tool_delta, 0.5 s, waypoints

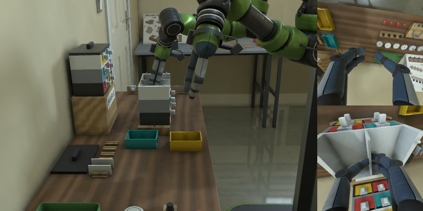R -26 363 1241, -29 95 -13, -2 -14 -99, 0, tips 0 -8 143, 12 6 145, -12 6 145. L 72 246 762, -25 97 2, -4 1 -100, 21, tips 0 20 145, 12 -19 147, -12 -19 147. Base. Camera 542, -1 35 94, 100 3 0

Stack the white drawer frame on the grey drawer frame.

R500501498500501500500t500499500i500500500m500500500 L509469522505504519501t500500499i500501500m500500500 B500500500
